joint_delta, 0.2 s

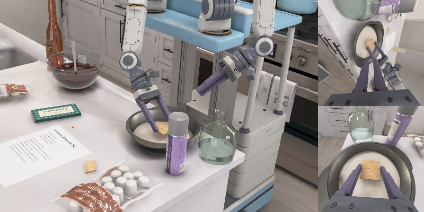R joints -40 72 72 96 34 49, 694 335 42, 5 76 -64, 100 -6 0, 57. L joints 67 39 132 75 53 119, 567 380 148, 67 -40 -63, 67 -5 74, 13. Torso joints 865. Camera 1555 1169 738, -63 -63 -46, -72 69 5

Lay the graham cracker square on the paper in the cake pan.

R497532479520499479490
